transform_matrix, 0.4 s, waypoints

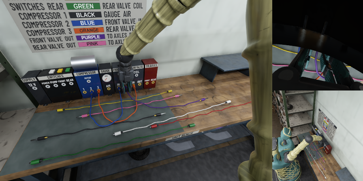R 704 17 63, 9 2 -100, 17 -98 0, 26. Head -4 39. Camera 136 -6 499, 78 -5 -62, -7 -100 0
matrix: 0.981 0.173 0.089 0.704 0.172 -0.985 0.018 0.017 0.091 -0.002 -0.996 0.063; gripper: 0.026
head: -0.066 0.673

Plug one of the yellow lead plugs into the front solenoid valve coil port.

matrix: 0.994 0.060 0.090 0.687 0.059 -0.998 0.009 0.000 0.090 -0.003 -0.996 0.086
